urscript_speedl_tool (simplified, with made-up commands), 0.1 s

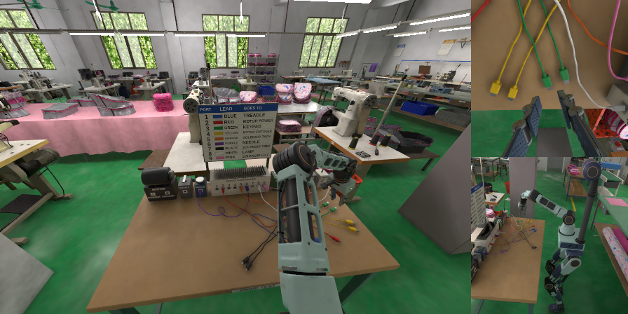R 536 630 579, 31 94 15, -43 0 90, 34. Base. Head -6 32. Camera 722, 0 53 85, 100 0 0

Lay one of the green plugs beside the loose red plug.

speedl(in_tool([0.065, -0.006, 0.135, -0.06, 0.00, -0.15]), a=5)
rq_move(192)
set_base([0.000, 0.000, 0.00])
set_head([0.00, 0.00])
